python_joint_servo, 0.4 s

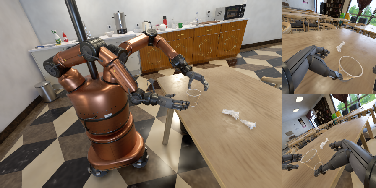R joints -60 86 -10 80 -17 -48 90, 341 456 826, -30 92 -26, 95 31 0, 81, tips 13 -10 103, 18 89 104, 3 90 105, -11 90 102. L joints -44 -65 -99 116 55 -3 -74, 274 584 829, 76 -33 -56, -36 -93 6, 75, tips 13 5 104, 18 -84 105, 3 -83 105, -11 -84 102. Torso joints 27. Camera 857 225 1205, -86 7 -51, 15 98 -13
right.servo_j([-1.041, 1.502, -0.179, 1.390, -0.295, -0.831, 1.563])
right.gripper.move(0.081)
right.move_thumb(0.013, -0.010, 0.103)
right.move_index(0.018, 0.089, 0.104)
right.move_middle(0.003, 0.090, 0.105)
right.move_ring(-0.011, 0.090, 0.102)
left.servo_j([-0.766, -1.132, -1.734, 2.025, 0.965, -0.059, -1.293])
left.gripper.move(0.075)
left.move_thumb(0.013, 0.005, 0.104)
left.move_index(0.018, -0.084, 0.105)
left.move_middle(0.003, -0.083, 0.105)
left.move_ring(-0.011, -0.084, 0.102)
torso.move(0.027)

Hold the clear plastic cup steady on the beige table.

right.servo_j([-1.041, 1.503, -0.179, 1.389, -0.295, -0.830, 1.563])
left.servo_j([-0.883, -1.081, -1.550, 2.040, 0.964, -0.565, -1.129])
left.gripper.move(0.076)
left.move_thumb(0.013, 0.006, 0.104)
